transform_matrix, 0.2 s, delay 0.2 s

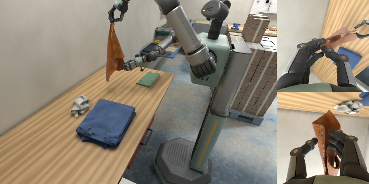R 638 1 1096, 85 40 -35, -44 90 -1, 28, tips 0 -24 145, 23 23 146, 0 22 146, -23 23 147. L 697 57 1439, 57 0 -82, -81 -17 -56, 0, tips 0 5 142, 23 -2 143, 0 -13 148, -23 -2 144. Base. Camera 109 1072 1635, 30 -78 -55, -93 -38 3
right matrix: -0.309 -0.436 0.845 0.638 -0.163 0.900 0.405 0.001 -0.937 -0.013 -0.349 1.096; gripper: 0.028; thumb: 0.000 -0.024 0.145; index: 0.023 0.023 0.146; middle: 0.000 0.022 0.146; ring: -0.023 0.023 0.147
left matrix: 0.140 -0.810 0.570 0.697 -0.986 -0.168 0.004 0.057 0.092 -0.562 -0.822 1.439; gripper: 0.000; thumb: 0.000 0.005 0.142; index: 0.023 -0.002 0.143; middle: 0.000 -0.013 0.148; ring: -0.023 -0.002 0.144
base: 0.000 0.000 0.000

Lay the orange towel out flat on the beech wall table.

right matrix: -0.301 -0.470 0.830 0.649 -0.173 0.883 0.437 0.009 -0.938 -0.012 -0.347 1.094; thumb: 0.000 -0.024 0.146; index: 0.023 0.023 0.147; middle: 0.000 0.023 0.146
left matrix: 0.141 -0.810 0.569 0.697 -0.986 -0.169 0.004 0.058 0.093 -0.562 -0.822 1.439; thumb: 0.000 -0.002 0.139; index: 0.023 -0.002 0.144; middle: 0.000 -0.002 0.144; ring: -0.023 -0.003 0.144
